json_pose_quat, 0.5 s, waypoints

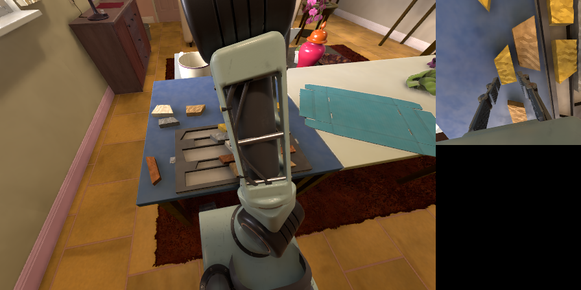R 508 4 844, 0 0 -100, -100 3 0, 48. Base. Camera -8 122 1252, 58 -10 -81, -18 -98 0
{"arm": {"position": [0.508, 0.004, 0.844], "rotation": [0.000, -0.695, 0.719, 0.001], "gripper": 0.048}, "base": [0.000, 0.000, 0.000]}

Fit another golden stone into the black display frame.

{"arm": {"position": [0.508, 0.003, 0.841], "rotation": [0.001, -0.695, 0.719, 0.000], "gripper": 0.028}}
